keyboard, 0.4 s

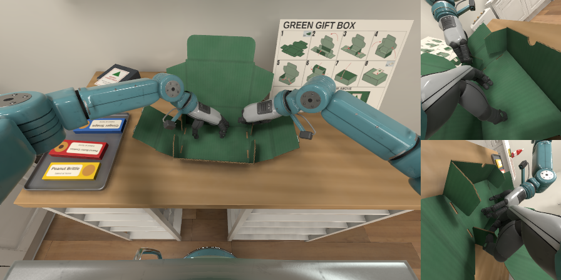R 131 451 395, 1 90 44, -100 0 4, 0, tips 18 37 106, 19 51 108, 6 44 63. L -4 494 377, 0 100 1, -100 1 -9, 70, tips 16 -4 124, 22 -89 125, 5 -88 125. Base. Head 0 54. Camera 510, 0 81 58, 100 0 0

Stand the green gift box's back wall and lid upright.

R> a1 f7 s8 L> x2
